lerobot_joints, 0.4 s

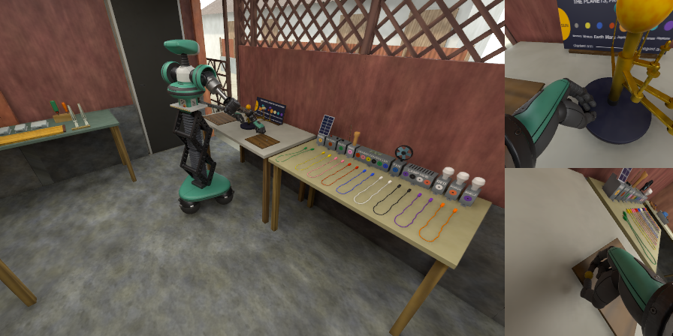R joints 3 54 -30 87 13 -74 107, 367 -484 812, -1 1 -100, 21 -98 -1, 4, tips 18 32 106, 19 60 108, 7 44 66, -9 40 59, -21 40 53. L joints 28 -8 -66 58 -18 -46 106, 454 -199 840, 14 -52 -84, -97 -26 0, 6, tips 15 -36 124, 24 -57 125, 6 -57 125, -10 -41 66, -22 -39 60. Torso joints 411. Base. Camera -1255 -1616 1659, 68 51 -53, 60 -80 -1
{"right_j1.pos": 3.0, "right_j2.pos": 53.9, "right_j3.pos": -30.4, "right_j4.pos": 87.4, "right_j5.pos": 13.5, "right_j6.pos": -74.4, "right_j7.pos": 107.5, "right_grip.pos": 5, "right_thumb_x.pos": 17.9, "right_thumb_y.pos": 32.4, "right_thumb_z.pos": 106.2, "right_index_x.pos": 18.6, "right_index_y.pos": 59.8, "right_index_z.pos": 107.9, "right_middle_x.pos": 6.5, "right_middle_y.pos": 43.6, "right_middle_z.pos": 66.2, "right_ring_x.pos": -9.5, "right_ring_y.pos": 39.9, "right_ring_z.pos": 59.2, "right_little_x.pos": -21.3, "right_little_y.pos": 39.9, "right_little_z.pos": 53.3, "left_j1.pos": 28.1, "left_j2.pos": -8.1, "left_j3.pos": -66.0, "left_j4.pos": 58.4, "left_j5.pos": -17.8, "left_j6.pos": -45.7, "left_j7.pos": 105.7, "left_grip.pos": 6, "left_thumb_x.pos": 14.8, "left_thumb_y.pos": -36.2, "left_thumb_z.pos": 124.3, "left_index_x.pos": 23.8, "left_index_y.pos": -57.3, "left_index_z.pos": 125.4, "left_middle_x.pos": 6.3, "left_middle_y.pos": -57.3, "left_middle_z.pos": 125.2, "left_ring_x.pos": -9.8, "left_ring_y.pos": -40.7, "left_ring_z.pos": 66.2, "left_little_x.pos": -21.6, "left_little_y.pos": -39.2, "left_little_z.pos": 59.6, "t1.pos": 411.4, "forward.pos": 0.0, "left.pos": 0.0, "turn_left.pos": 0.0}

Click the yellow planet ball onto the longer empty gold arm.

{"right_j1.pos": 0.8, "right_j2.pos": 64.3, "right_j3.pos": -25.1, "right_j4.pos": 101.3, "right_j5.pos": 22.5, "right_j6.pos": -82.8, "right_j7.pos": 107.2, "right_grip.pos": 1, "right_thumb_x.pos": 17.5, "right_thumb_y.pos": 33.6, "right_thumb_z.pos": 104.5, "right_index_x.pos": 18.3, "right_index_y.pos": 56.5, "right_index_z.pos": 106.0, "right_middle_x.pos": 6.5, "right_middle_y.pos": 44.6, "right_middle_z.pos": 65.0, "right_ring_x.pos": -10.5, "right_ring_y.pos": 40.9, "right_ring_z.pos": 58.5, "right_little_x.pos": -21.5, "right_little_y.pos": 41.3, "right_little_z.pos": 52.0, "left_j1.pos": 28.2, "left_j2.pos": -8.9, "left_j3.pos": -66.0, "left_j4.pos": 55.5, "left_j5.pos": -17.7, "left_j6.pos": -44.5, "left_j7.pos": 106.2, "left_grip.pos": 12, "left_thumb_x.pos": 15.3, "left_thumb_y.pos": -36.1, "left_thumb_z.pos": 125.0, "left_index_x.pos": 24.1, "left_index_y.pos": -57.0, "left_index_z.pos": 126.0, "left_middle_x.pos": 6.2, "left_middle_y.pos": -68.0, "left_middle_z.pos": 130.7, "left_ring_x.pos": -9.8, "left_ring_y.pos": -40.7, "left_ring_z.pos": 66.3, "left_little_x.pos": -21.2, "left_little_y.pos": -39.2, "left_little_z.pos": 60.1, "t1.pos": 411.6, "forward.pos": 0.0, "left.pos": 0.0, "turn_left.pos": 0.0}
